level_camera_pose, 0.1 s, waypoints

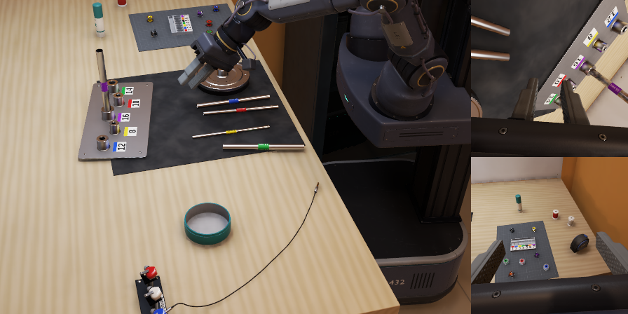R 97 615 1855, -92 40 -1, -6 -12 99, 110. L -104 864 1340, -67 74 -11, -60 -62 -50, 27. Camera 945, 0 63 78, 100 0 0
R524654714408540499494488599110 L474716585433574489440438450027

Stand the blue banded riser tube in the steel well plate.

L488720589441580488488477403027
